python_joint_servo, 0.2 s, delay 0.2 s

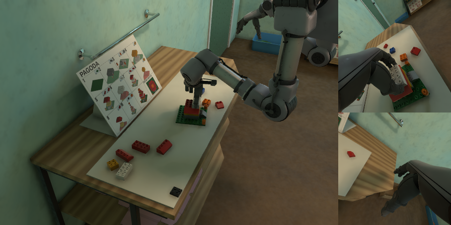R joints -6 6 135 0 -91 0, 402 -303 992, 1 -10 -100, 100 1 1, 96, tips 15 -12 123, 26 105 124, 5 106 125, -16 106 122, -40 102 103. L joints -9 0 117 32 -88 -55, 368 179 852, 0 0 -100, -50 87 0, 58, tips 15 -9 124, 24 -82 125, 5 -82 125, -12 -43 55, -28 -40 51. Torso joints 534. Base. Camera -239 1089 1583, 52 -62 -59, -77 -64 0
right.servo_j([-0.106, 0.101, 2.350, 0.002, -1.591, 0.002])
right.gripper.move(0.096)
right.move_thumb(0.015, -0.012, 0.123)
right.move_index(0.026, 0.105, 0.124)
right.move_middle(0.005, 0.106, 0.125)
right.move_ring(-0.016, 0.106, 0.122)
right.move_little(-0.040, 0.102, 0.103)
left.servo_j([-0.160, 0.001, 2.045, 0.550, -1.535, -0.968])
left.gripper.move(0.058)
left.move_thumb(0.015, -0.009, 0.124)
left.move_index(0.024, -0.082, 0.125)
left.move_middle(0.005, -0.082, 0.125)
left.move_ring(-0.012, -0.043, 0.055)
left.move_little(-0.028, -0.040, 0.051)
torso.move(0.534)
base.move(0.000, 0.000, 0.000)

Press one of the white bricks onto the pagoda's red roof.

right.servo_j([-0.104, 0.101, 2.352, 0.002, -1.593, 0.003])
left.servo_j([-0.156, 0.001, 2.046, 0.546, -1.542, -0.966])
left.gripper.move(0.062)
left.move_thumb(0.015, -0.007, 0.124)
left.move_index(0.024, -0.085, 0.125)
left.move_middle(0.005, -0.084, 0.125)
left.move_little(-0.027, -0.040, 0.051)
